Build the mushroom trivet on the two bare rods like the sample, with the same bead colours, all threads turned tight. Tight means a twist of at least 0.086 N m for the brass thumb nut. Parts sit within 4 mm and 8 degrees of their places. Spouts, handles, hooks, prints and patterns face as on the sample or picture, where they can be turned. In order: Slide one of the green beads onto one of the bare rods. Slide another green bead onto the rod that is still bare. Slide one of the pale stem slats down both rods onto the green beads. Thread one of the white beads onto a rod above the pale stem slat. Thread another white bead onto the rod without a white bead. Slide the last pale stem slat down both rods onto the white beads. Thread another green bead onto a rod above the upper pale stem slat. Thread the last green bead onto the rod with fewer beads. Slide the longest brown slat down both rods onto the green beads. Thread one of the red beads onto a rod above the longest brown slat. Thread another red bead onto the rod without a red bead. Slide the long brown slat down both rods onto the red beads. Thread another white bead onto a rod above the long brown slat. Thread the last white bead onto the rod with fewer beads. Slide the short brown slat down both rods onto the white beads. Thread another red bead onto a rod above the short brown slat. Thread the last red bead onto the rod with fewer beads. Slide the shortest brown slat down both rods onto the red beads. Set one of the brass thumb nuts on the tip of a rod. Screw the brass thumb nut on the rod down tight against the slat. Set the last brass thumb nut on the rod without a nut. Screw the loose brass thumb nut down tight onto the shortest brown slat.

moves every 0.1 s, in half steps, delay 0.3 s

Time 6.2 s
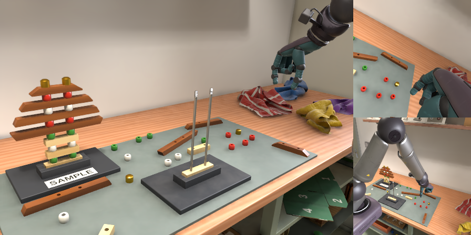C520 R578545454489599495454500589030t515514625i516576626m506544574r490540567l479539559e625425386

R368558520497528514500t500505499i500494499m501500500r500500499l500501500e482604596
R368558520497528514500t501519495i501485495m500500498r500500498l500500499e468608594
R368558520497526514500t499494502i498511503m500500501r500500501l500500501
R366558520499526514500l500499501
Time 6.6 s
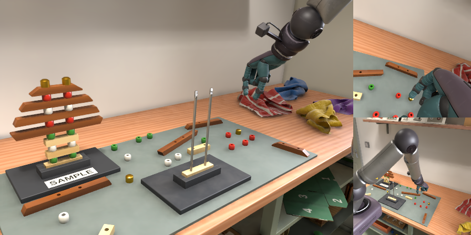C520 R556555458482598493467500595016t515524624i516566624m506543574r490540566l479539559e623437401

R366560518499526516500
R368562518499528516500t500495501m500500501e420612560
R368560518499528516500e412610548
R368560518499528514500e401608538
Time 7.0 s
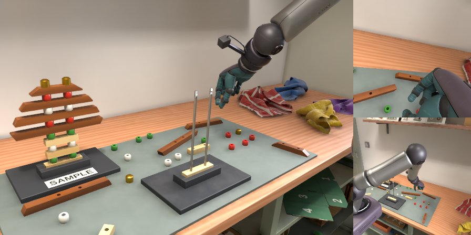C520 R535564461473596494481501598011t515528624i515566625m506543574r490540566l478539559e616454415

R366560518501526514500e395604527
R371558516501526514500e391600516
R387552515502522511500e401586506
R408542511502516509500
